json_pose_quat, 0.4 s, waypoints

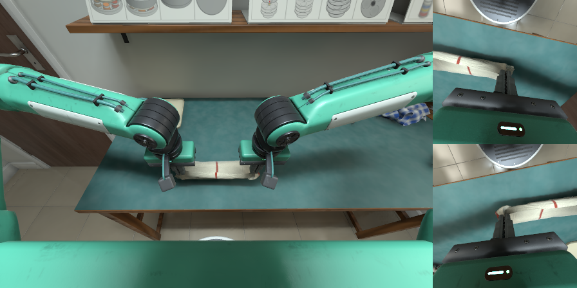R 365 -113 887, 10 0 -99, -1 100 0, 2. L 361 107 887, 11 -2 -99, -2 100 -2, 2. Base. Head 0 50. Camera 131 0 1285, 64 0 -77, 0 -100 0
{"right": {"position": [0.365, -0.113, 0.887], "rotation": [0.052, -0.006, 0.999, 0.002], "gripper": 0.002}, "left": {"position": [0.361, 0.107, 0.887], "rotation": [0.055, -0.010, 0.998, -0.009], "gripper": 0.002}, "base": [0.000, 0.000, 0.000], "head": [-0.002, 0.874]}

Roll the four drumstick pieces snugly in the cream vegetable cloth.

{"right": {"position": [0.359, -0.115, 0.879], "rotation": [0.050, -0.007, 0.999, -0.003], "gripper": 0.000}, "left": {"position": [0.355, 0.108, 0.878], "rotation": [0.055, -0.010, 0.998, -0.005], "gripper": 0.000}, "head": [-0.002, 0.871]}
